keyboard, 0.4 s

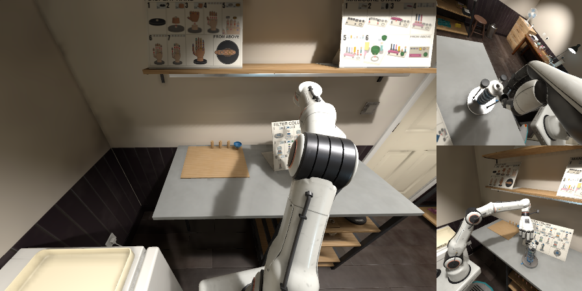R 469 426 517, 1 100 -2, 67 -2 -74, 11, tips 21 50 176, 33 84 178, 9 81 177, -14 57 94, -30 55 84. Base. Camera 1553, 0 57 82, 100 0 0

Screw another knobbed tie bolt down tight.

> a2 s1 q33 z4 middle 0 1 0
